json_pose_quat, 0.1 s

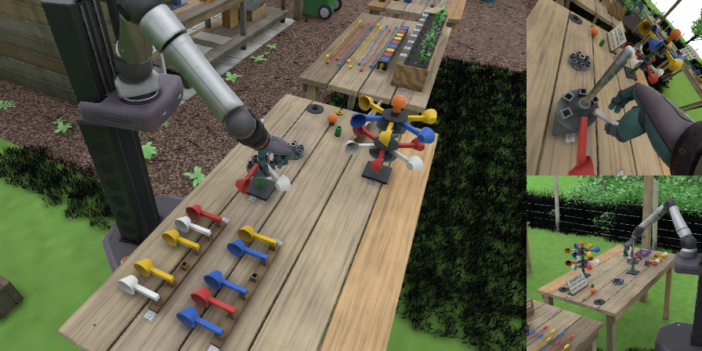R 548 -151 149, 0 4 -100, 69 73 3, 27, tips 14 25 124, 23 67 125, 6 68 126, -10 41 59, -22 40 54. Base. Camera 689 -953 827, -15 73 -66, 97 22 2
{"arm": {"position": [0.548, -0.151, 0.149], "rotation": [0.010, -0.369, -0.929, -0.019], "gripper": 0.027, "thumb": [0.014, 0.025, 0.124], "index": [0.023, 0.067, 0.125], "middle": [0.006, 0.068, 0.126], "ring": [-0.010, 0.041, 0.059], "little": [-0.022, 0.040, 0.054]}, "base": [0.000, 0.000, 0.000]}

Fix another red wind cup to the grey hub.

{"arm": {"position": [0.524, -0.170, 0.171], "rotation": [0.008, -0.361, -0.932, -0.016], "thumb": [0.015, 0.026, 0.124], "middle": [0.006, 0.069, 0.126], "ring": [-0.010, 0.041, 0.064], "little": [-0.022, 0.039, 0.058]}}
